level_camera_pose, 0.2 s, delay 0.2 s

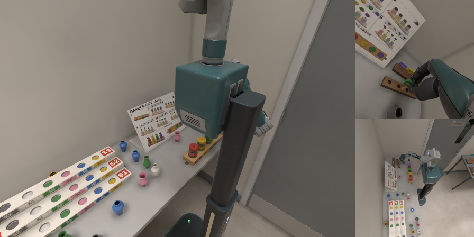R 218 600 1110, -3 98 19, -72 -15 68, 2, tips 15 38 124, 24 55 126, 6 55 125, -10 42 56, -22 42 51. Base. Camera 780, 2 53 85, 100 -3 0
R554650528497598519428485568002t500500500i500500500m500500500r500500500l500500500 B500500500

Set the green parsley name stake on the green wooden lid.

R553649527497598519428485568000t502519493i498489496m499490495
